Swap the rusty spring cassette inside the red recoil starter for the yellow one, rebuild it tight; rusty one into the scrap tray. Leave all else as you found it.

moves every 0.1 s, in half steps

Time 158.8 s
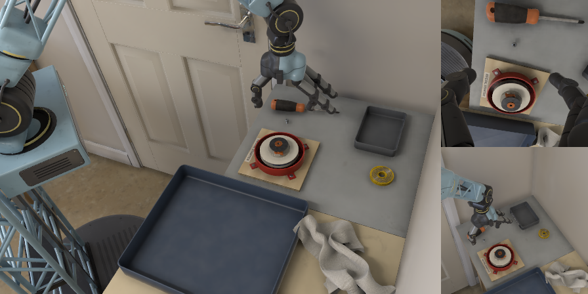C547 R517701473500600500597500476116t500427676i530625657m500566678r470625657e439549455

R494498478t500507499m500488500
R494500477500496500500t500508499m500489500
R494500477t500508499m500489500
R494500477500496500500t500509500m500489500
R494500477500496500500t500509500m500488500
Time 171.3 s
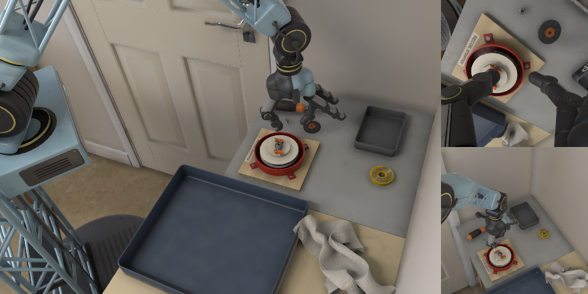C547 R518704455500600500599500510045t500465676i530625657m500533678r470623658e441550441

R451520448500536502500
R463522460500526500500
R476520475500516500500
R488512486500508500500
R497506495
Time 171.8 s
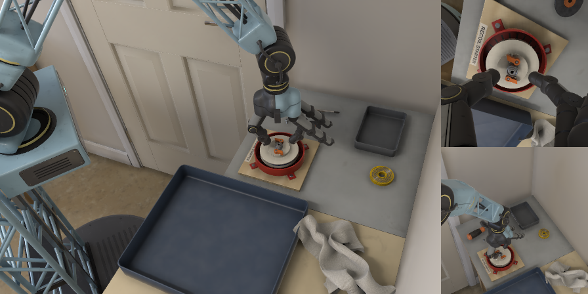C547 R511708447501600500600499492045t500464676i530625657m500533678r470623658e439548440

hold
hold
R500506502
R500512502
R500516502500500502500
R500518500
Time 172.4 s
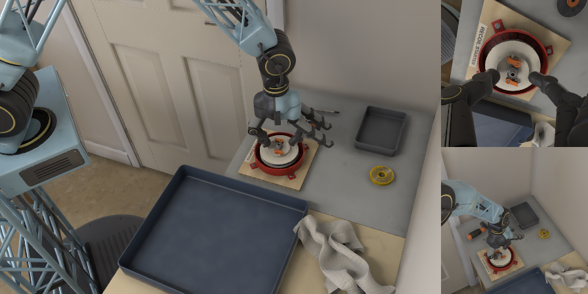C547 R511710448500600500600500492045t500464676i530625657m500533678r470623658e441549440

R500514500
R500508500
R500504500
R500502500
Rt500502500m500498500r500501499
